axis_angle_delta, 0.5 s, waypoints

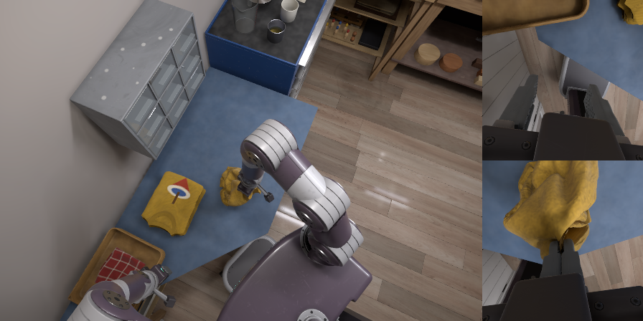R 350 -192 949, 2 0 -100, 16 -99 0, 5. L 342 252 971, 0 0 -100, 0 -100 0, 62. Base. Camera 205 1 1957, 23 -23 -94, -71 -70 0

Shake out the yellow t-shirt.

right position: 3.2 -0.1 7.3; rotation: 0.10 -0.90 -0.42 10.9; gripper: 0.7
left position: 0.0 0.0 0.0; rotation: 0.17 -0.34 0.93 0.1
base: 0.0 0.0 0.0
